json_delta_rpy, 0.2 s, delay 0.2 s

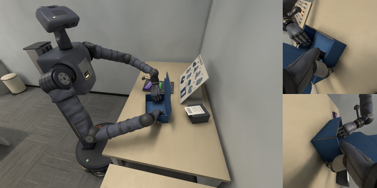R 591 -158 26, 57 11 -81, -6 99 10, 7, tips 15 34 124, 20 56 124, 3 56 126, -13 56 122, -28 57 110. L 593 74 26, 35 13 -93, 30 92 25, 7, tips 16 -35 124, 21 -59 124, 5 -54 125, -12 -50 120, -27 -56 110. Base. Camera 513 -735 721, -5 79 -62, 100 2 -6

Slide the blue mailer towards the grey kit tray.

{"right": {"position": {"x": -11.8, "y": -2.1, "z": 25.7}, "grip": 0.32, "thumb": {"thumb_x": -0.1, "thumb_y": -10.8, "thumb_z": 0.0}, "index": {"index_x": 0.5, "index_y": 12.4, "index_z": 1.0}, "middle": {"middle_x": -0.1, "middle_y": 12.4, "middle_z": -0.5}, "ring": {"ring_x": 0.5, "ring_y": 8.9, "ring_z": 0.0}, "little": {"little_x": 0.5, "little_y": 12.2, "little_z": 0.0}}, "left": {"position": {"x": -11.3, "y": 1.9, "z": 25.2}, "grip": 0.35, "thumb": {"thumb_x": 0.1, "thumb_y": 12.1, "thumb_z": 0.0}, "index": {"index_x": 0.2, "index_y": -14.8, "index_z": 1.1}, "middle": {"middle_x": -0.5, "middle_y": -14.2, "middle_z": 0.0}, "ring": {"ring_x": 0.0, "ring_y": -17.0, "ring_z": 1.4}, "little": {"little_x": 0.1, "little_y": -13.0, "little_z": 0.0}}}
